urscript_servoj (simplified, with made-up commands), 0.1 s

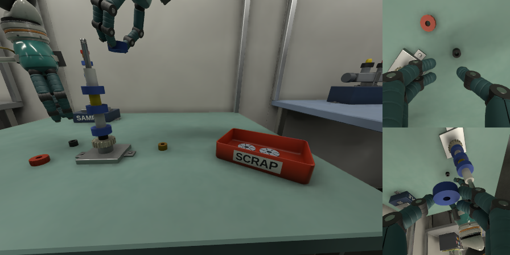R joints 121 52 -62 90 102 -78 -79, 559 12 252, 16 44 -88, -85 52 10, 31, tips 0 -25 146, 12 24 146, -12 23 146. L joints 128 59 -102 82 -66 71 67, 595 161 97, 1 -11 -99, 92 39 -3, 30, tips 0 24 146, 12 -23 147, -12 -22 147. Torso joints 377. Base. Head -19 18. Camera 183 -30 164, 90 -31 -30, -32 -95 0
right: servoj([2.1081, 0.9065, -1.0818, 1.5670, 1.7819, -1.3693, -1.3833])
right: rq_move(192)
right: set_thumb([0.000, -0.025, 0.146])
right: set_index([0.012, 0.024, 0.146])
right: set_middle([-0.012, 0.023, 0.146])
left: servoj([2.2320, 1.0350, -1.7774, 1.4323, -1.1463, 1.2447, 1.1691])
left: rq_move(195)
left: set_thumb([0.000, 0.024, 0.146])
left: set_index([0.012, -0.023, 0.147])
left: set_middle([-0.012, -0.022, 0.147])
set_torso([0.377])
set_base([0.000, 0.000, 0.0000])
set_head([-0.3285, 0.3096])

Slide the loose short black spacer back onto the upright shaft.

right: servoj([2.2131, 0.8592, -1.0921, 1.5312, 1.8218, -1.4045, -1.3273])
right: rq_move(223)
right: set_thumb([0.000, -0.022, 0.145])
right: set_index([0.012, 0.021, 0.145])
left: servoj([2.1962, 0.9581, -1.7886, 1.3273, -1.1847, 1.2658, 1.0138])
set_torso([0.373])
set_head([-0.3256, 0.3094])
